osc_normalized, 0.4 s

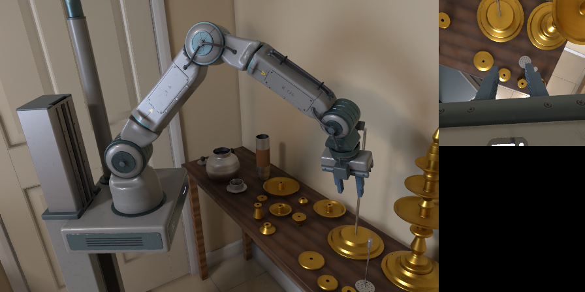R 653 -75 283, 21 21 -95, 85 -53 7, 39. Base. Camera 416 -881 776, -10 91 -40, 99 8 -8

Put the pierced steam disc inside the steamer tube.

[0.229, -0.247, -0.286, -0.276, 0.249, 0.116, 0.29, 0.000, 0.000, 0.000]
